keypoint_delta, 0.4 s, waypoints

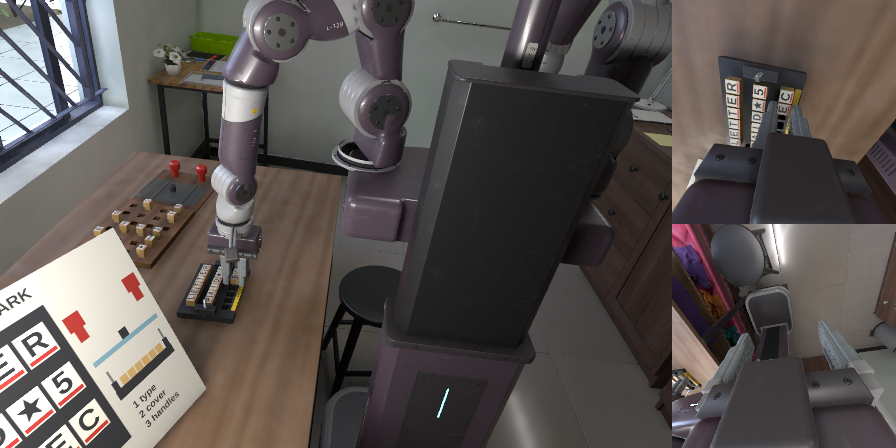R 468 382 1012, 0 100 0, 100 0 -8, 94. L -145 624 732, -2 100 4, 100 2 -6, 20. Base. Camera 661, 5 54 84, 100 -10 0

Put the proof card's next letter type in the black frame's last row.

R500500500 L497466501505500501493499500 B500500500
